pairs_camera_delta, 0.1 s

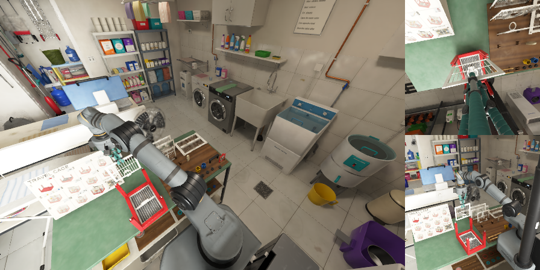R -469 148 769, 0 75 66, 32 -63 71, 9. Base. Camera 984, 0 -75 -66

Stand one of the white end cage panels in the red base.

position x=-2 y=+14 z=+12 rotation rx=+0.1 ry=-0.5 rz=-0.3 grip=-9
